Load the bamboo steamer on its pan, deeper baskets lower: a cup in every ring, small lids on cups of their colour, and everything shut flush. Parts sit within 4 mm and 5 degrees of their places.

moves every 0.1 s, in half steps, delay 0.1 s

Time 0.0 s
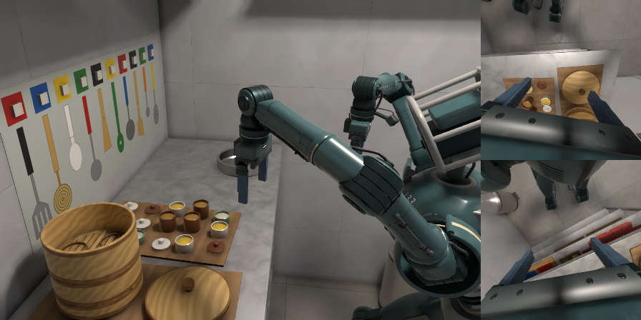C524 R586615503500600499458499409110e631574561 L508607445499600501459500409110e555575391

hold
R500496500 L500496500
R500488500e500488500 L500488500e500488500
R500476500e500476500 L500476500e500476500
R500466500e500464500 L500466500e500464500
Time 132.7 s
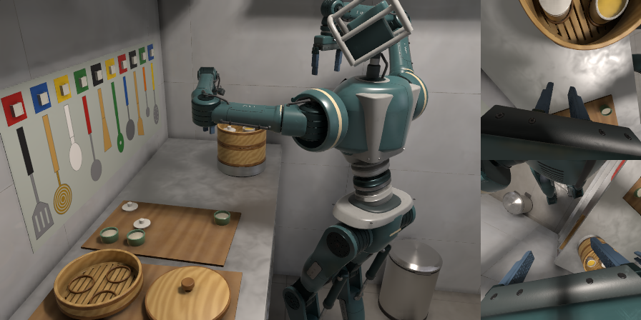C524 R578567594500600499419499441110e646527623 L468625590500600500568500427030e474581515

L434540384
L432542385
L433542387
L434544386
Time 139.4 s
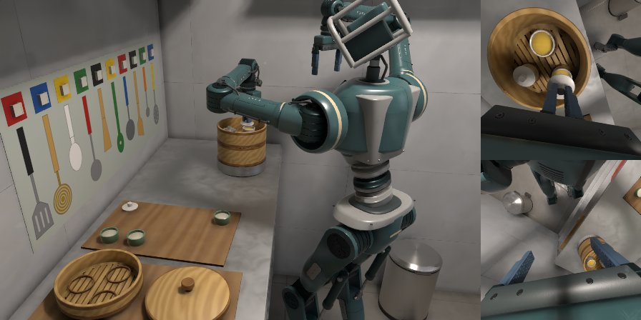C524 R578567594500600499419499441110e646527623 L507620612500600500568500427015e483577541

L500552496
L499540498
L500532500
L500524500
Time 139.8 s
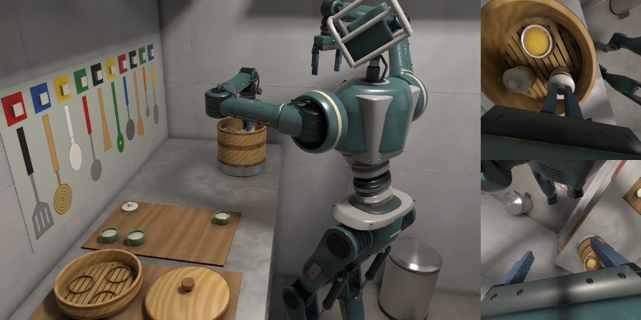C524 R578567594500600499419499441110e646527623 L507629611500600500568500427015e482582540

L500514500
hold
hold
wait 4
L500504500500500500510
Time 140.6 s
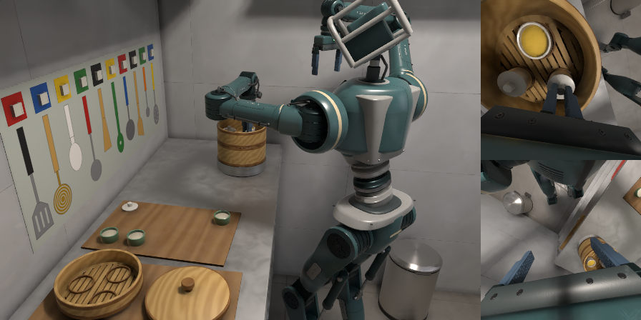C524 R578567593500600499419499441110e646527623 L507632611500600500568500427015e482583540

hold
L500500500
hold
L500486500
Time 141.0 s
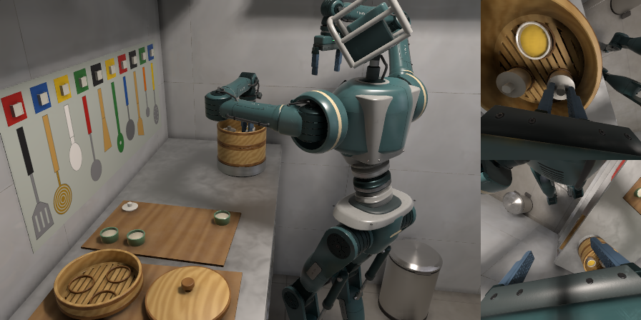C524 R578567594500600499419499441110e646528623 L507633611500600500568500427025e482583540

L500464500
L489446494500500500506
L473442480
L446456461498504501500
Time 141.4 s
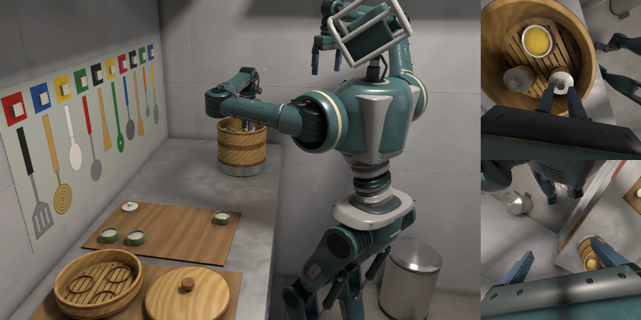C524 R578567594500600499419499441110e646527623 L506626610500600500568500427030e482581539

L420480439496512501500
L400502425497518503500
L394518419497520503500
L394528419495522504500
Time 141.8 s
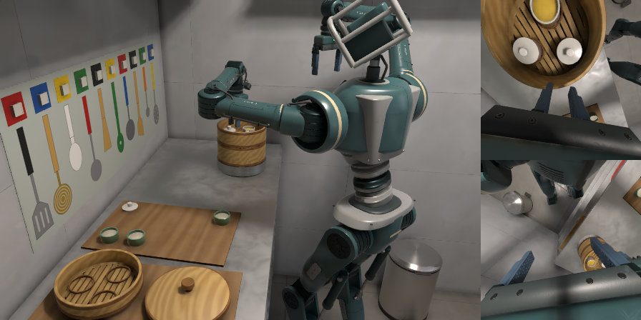C524 R578567594500600499419499441110e646528623 L494621601499600499564500423031e477579527

L394532421496522506500
L397536422496520506500
L397538422498520505500
L398540424498520505500e497510432
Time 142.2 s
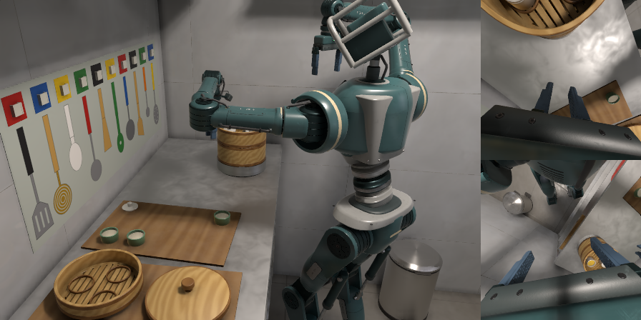C524 R578567594500600499419499441110e646528623 L472626584495600497552500414031e473582509

L398542424498522505500e501504437
L398542424498522505500e501510446
L398542424498520505500e503514454
L398544426498520505500e504512462
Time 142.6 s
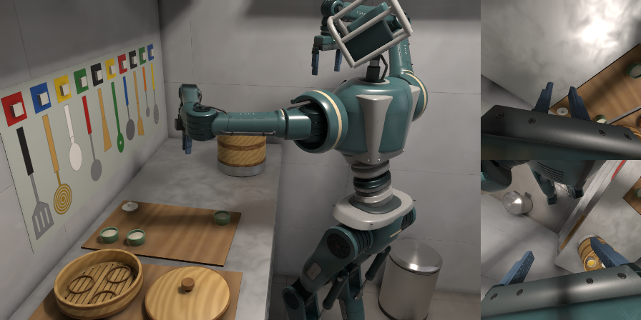C524 R578568594500600499419499441110e646528623 L447636566491600497537500407031e473585496

L398546426498522507500
L398548426498522507500
L400548425498522507500
L401546427498520505500
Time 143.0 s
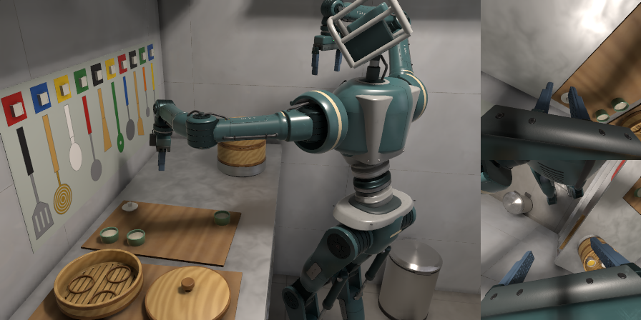C524 R578567594500600499419499441110e646528623 L426646551487599497522500403031e474587489

L404546430498516505500
L420540443500512504500
L444530460
L468516478
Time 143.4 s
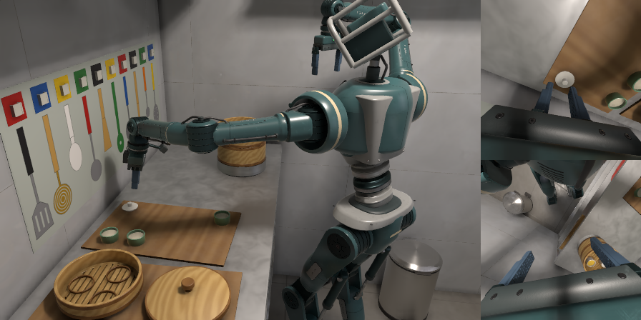C524 R578567593500600499419499441110e646528623 L408654537483599498512500401031e474591490

L486506492
hold
hold
hold
hold
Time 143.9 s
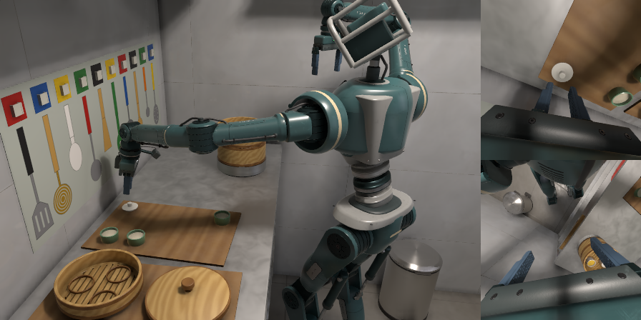C524 R578567594500600499419499441110e646528623 L402657533483598498510500400031e474592493

L503528501
L503554501
L503566501
L501558502500502500478
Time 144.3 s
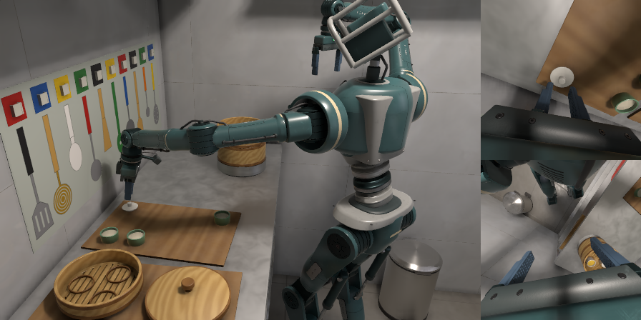C524 R578567594500600499419499441110e646528623 L403664533483598498510500401031e474594494

L502536499
L500514500
hold
hold
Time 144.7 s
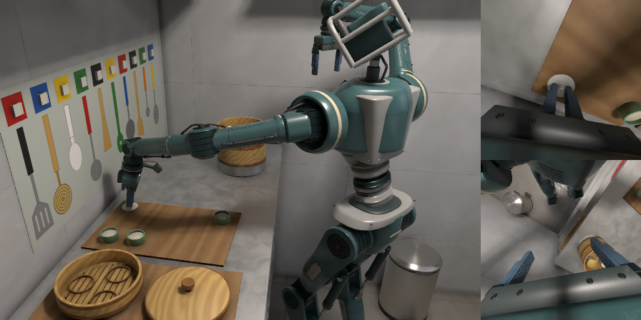C524 R578567593500600499419499441110e646528623 L403671533483598498509500400015e474597496

hold
hold
L500500500500500500504
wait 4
L503482503
L507460508
L524438523
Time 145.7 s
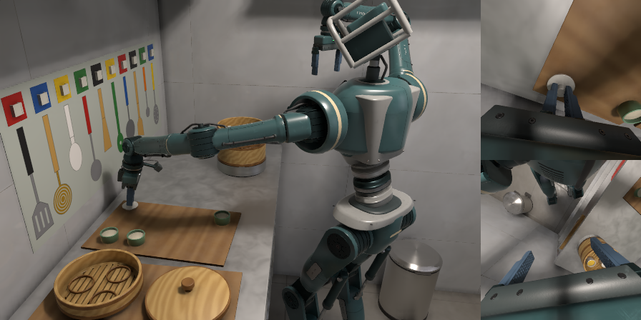C524 R578567594500600499419499441110e646528623 L403668534483598498509500400015e474597495

L543426539
L560416556
L571412567e499466487
L578416575e498468501
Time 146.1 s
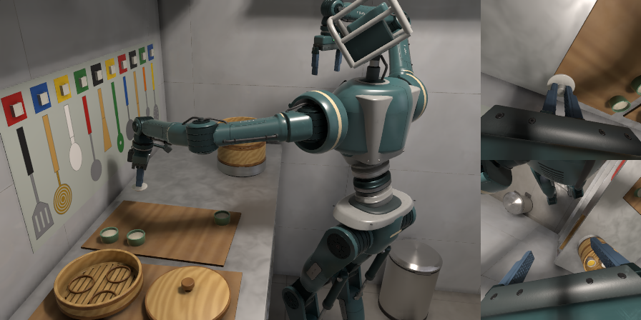C524 R578567593500600499419499441110e646528623 L413653543482598498509500400015e474591490

L582422580e497472514
L586428583
L586432584
L589438586
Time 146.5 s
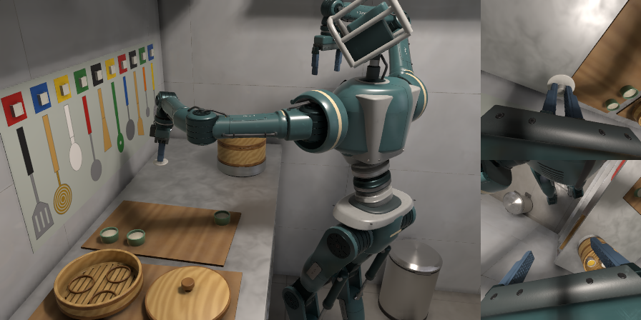C524 R578567593500600499419499441110e646527623 L430636559482598498509500400015e473585492

L592444587
L595452590
L596456592
L596462592
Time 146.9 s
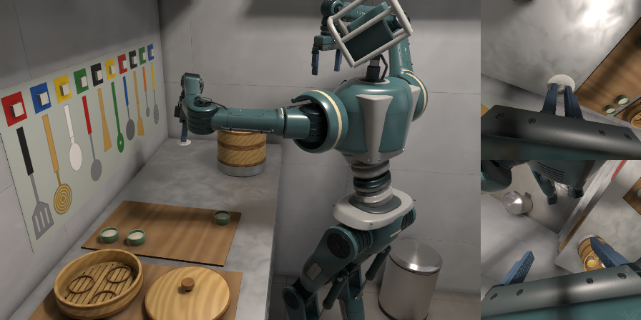C524 R578567594500600499419499441110e646527623 L447626575483598498509500400015e473581503

L596468594e514476585
L599474595
L599480595500498500500
L599486595
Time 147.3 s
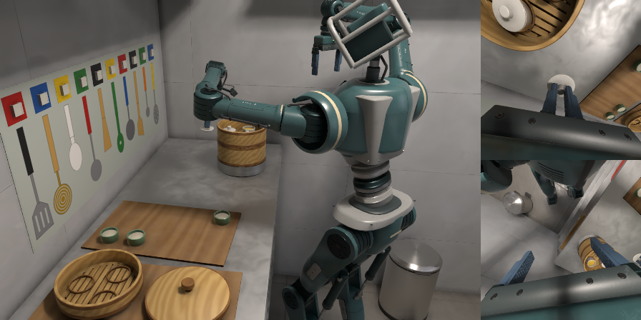C524 R578567594500600499419499441110e646528623 L470619597483598498509499400015e475577521

L599492595
L601498594
L601502594
L596506592
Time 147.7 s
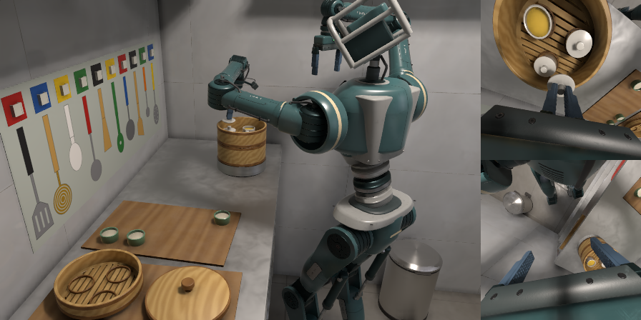C524 R578567594500600499419499441110e646528623 L491617616483598497510499401015e485575542

L589510586503500501500
L570510565
L547508544
L521504522
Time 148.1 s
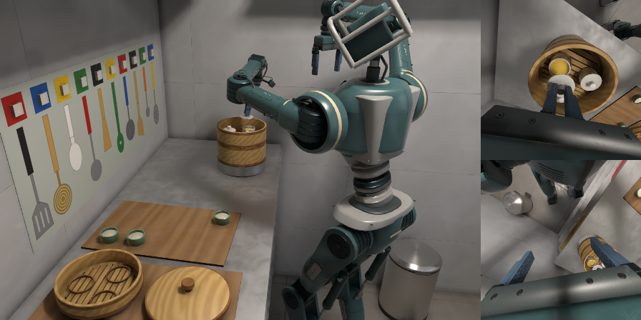C524 R578567594500600499419499441110e646528623 L508619632482598498510500401015e499575560

L507502508
hold
hold
hold
L499524498
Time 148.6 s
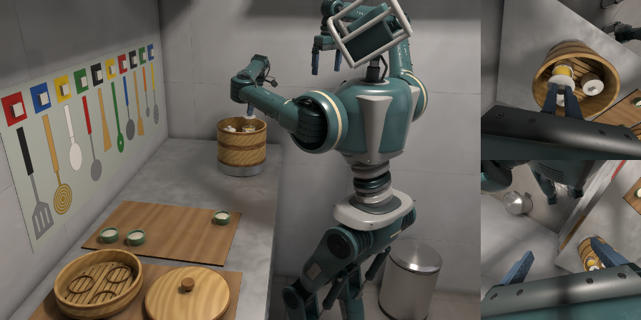C524 R578567594500600499419499441110e646528623 L510619634483598498510500401015e502575562

L499546498
L499552498
L500542500
L500532500
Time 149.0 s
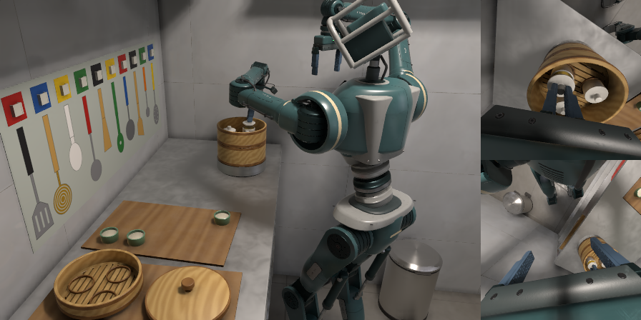C524 R578567594500600499419499441110e646528623 L510628634483598498510500401015e501579562

L500524500
L500514500
hold
hold
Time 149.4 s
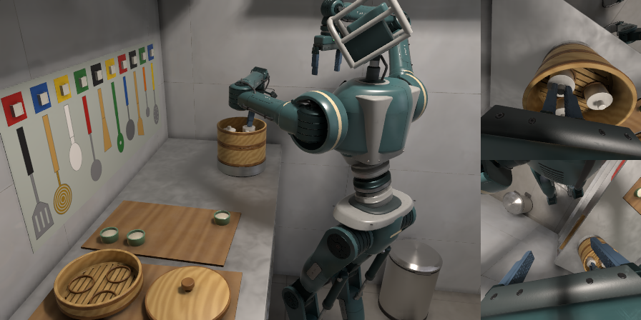C524 R578567593500600499419499441110e646528623 L510632634482598498510500401015e501581562

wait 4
L500502500500502500510
hold
L500500500500500500500
hold
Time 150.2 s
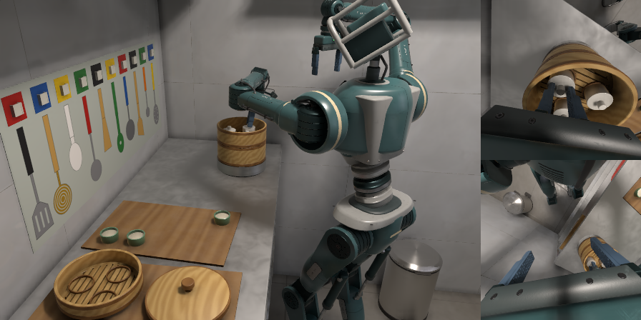C524 R578567594500600499419499441110e646528623 L510632634482598498509500400024e501582562

L500488500
L500466500
L498454494
L493458481
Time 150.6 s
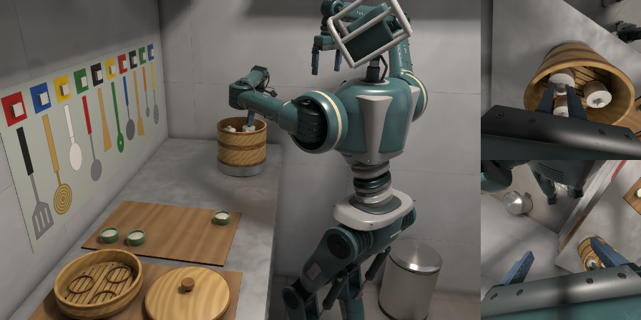C524 R578567594500600499419499441110e646528623 L510629634482598498510500400024e501580562

L483472455500498500500
L469480420499494498500
L458488392499484498500
L452492375501474497500
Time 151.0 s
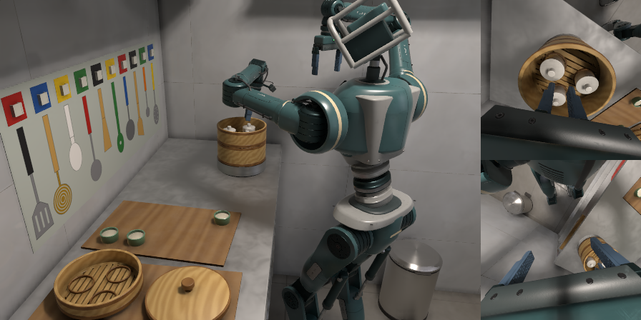C524 R578567594500600499419499441110e646528623 L506622625483598498511500401024e493577554

L451498369500466496500e430488381
L450504365500462496500e442484372
L451508367500462496500
L451510367499462496500
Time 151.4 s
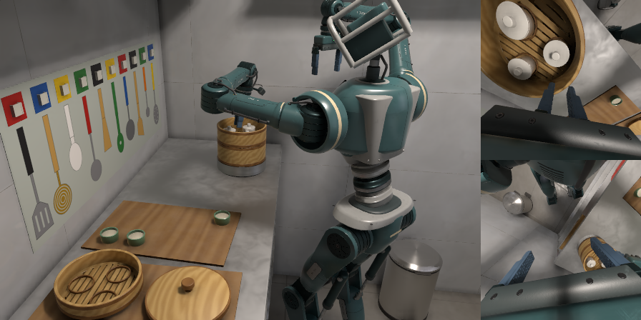C524 R578567594500600499419499441110e646528623 L496621598485599496533501406024e478575530

L451512367499462496500
L451514367500462496500
L451516367500462496500
L451518369500462496500
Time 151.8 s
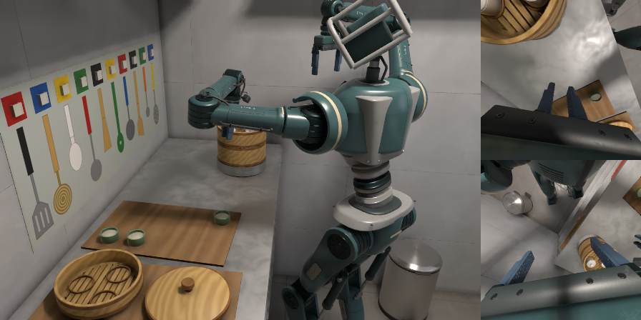C524 R578567594500600499419499441110e646528623 L486624571489599494557501418024e473579502

L451520369501462497500
L452522371501462497500
L452524371501464497500
L450524371501464497500
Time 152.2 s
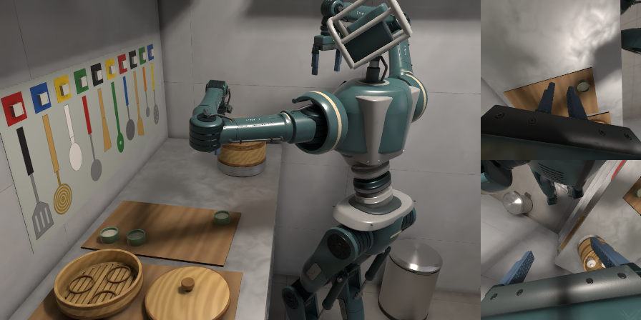C524 R578567594500600499419499441110e646528623 L475628543494600493577500436024e479583473

L450524371504464499500
L451526373504462499500
L451528373502462499500
L451530373502464499500
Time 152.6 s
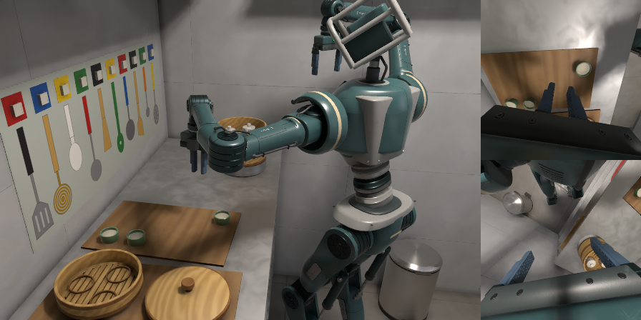C524 R578567593500600499419499441110e646528623 L465633517497600495591500458024e493586450

Re500498500 L451530373502464499500e567506446
L451530373502464499500e559510458
L452532375503464501500
L452534375503464501500
